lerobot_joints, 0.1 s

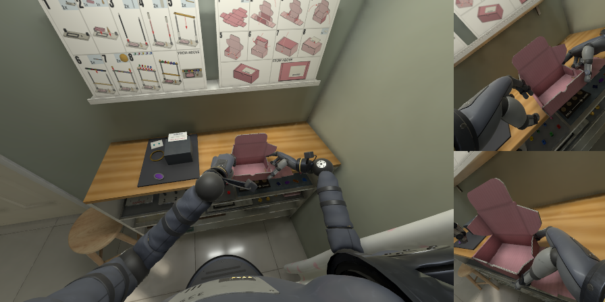R joints 3 21 14 92 79 -71 1, 500 -247 851, -3 85 -53, 100 4 0, 92, tips 12 -10 123, 25 97 126, 8 95 126, -10 43 56, -22 42 51. L joints 21 5 -53 120 -9 -82 40, 451 -78 923, 24 -19 -95, -92 28 -29, 42, tips 15 -19 124, 24 -76 125, 7 -75 125, -10 -40 66, -22 -39 60. Torso joints 712. Base. Head -9 49. Camera 126 -12 1421, 65 -10 -75, -15 -99 0
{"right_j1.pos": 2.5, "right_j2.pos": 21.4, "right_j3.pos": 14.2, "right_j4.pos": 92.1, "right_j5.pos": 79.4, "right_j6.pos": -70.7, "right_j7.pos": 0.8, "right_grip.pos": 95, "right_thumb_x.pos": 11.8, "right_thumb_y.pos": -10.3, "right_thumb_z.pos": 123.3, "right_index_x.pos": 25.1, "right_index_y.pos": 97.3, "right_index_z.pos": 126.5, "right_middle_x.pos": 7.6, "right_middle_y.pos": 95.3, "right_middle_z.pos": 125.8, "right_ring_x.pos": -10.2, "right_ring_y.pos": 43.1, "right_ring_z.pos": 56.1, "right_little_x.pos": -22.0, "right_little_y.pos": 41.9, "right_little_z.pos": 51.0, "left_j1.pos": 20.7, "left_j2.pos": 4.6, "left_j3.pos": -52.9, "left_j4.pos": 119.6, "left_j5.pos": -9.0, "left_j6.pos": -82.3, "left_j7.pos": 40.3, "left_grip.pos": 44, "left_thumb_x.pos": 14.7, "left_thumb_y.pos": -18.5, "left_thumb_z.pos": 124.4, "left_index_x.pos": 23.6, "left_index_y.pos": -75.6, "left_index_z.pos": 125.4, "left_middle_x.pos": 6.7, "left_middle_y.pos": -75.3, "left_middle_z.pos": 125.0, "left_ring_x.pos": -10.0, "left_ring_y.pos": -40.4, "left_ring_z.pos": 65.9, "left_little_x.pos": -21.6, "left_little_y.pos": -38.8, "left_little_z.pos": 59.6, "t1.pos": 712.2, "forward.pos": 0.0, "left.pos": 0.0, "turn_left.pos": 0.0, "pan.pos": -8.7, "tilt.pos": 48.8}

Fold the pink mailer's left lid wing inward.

{"right_j1.pos": 2.5, "right_j2.pos": 21.1, "right_j3.pos": 14.3, "right_j4.pos": 91.7, "right_j5.pos": 79.6, "right_j6.pos": -70.5, "right_j7.pos": -0.1, "right_grip.pos": 79, "right_thumb_x.pos": 5.8, "right_thumb_y.pos": 16.7, "right_thumb_z.pos": 126.3, "right_index_x.pos": 23.6, "right_index_y.pos": 86.6, "right_index_z.pos": 128.1, "right_middle_x.pos": 6.8, "right_middle_y.pos": 81.2, "right_middle_z.pos": 126.0, "right_ring_x.pos": -10.7, "right_ring_y.pos": 42.7, "right_ring_z.pos": 55.6, "right_little_x.pos": -21.3, "right_little_y.pos": 41.1, "right_little_z.pos": 51.5, "left_j1.pos": 20.9, "left_j2.pos": 3.5, "left_j3.pos": -53.0, "left_j4.pos": 119.5, "left_j5.pos": -9.3, "left_j6.pos": -84.8, "left_j7.pos": 40.4, "left_grip.pos": 44, "left_thumb_x.pos": 14.6, "left_thumb_y.pos": -18.7, "left_thumb_z.pos": 124.4, "left_index_x.pos": 23.4, "left_index_y.pos": -75.9, "left_index_z.pos": 125.5, "left_middle_x.pos": 6.7, "left_middle_y.pos": -75.4, "left_middle_z.pos": 125.0, "left_ring_x.pos": -10.0, "left_ring_y.pos": -40.5, "left_ring_z.pos": 65.9, "left_little_x.pos": -21.4, "left_little_y.pos": -38.8, "left_little_z.pos": 59.7, "t1.pos": 712.5, "forward.pos": 0.0, "left.pos": 0.0, "turn_left.pos": 0.0, "pan.pos": -8.6, "tilt.pos": 48.7}
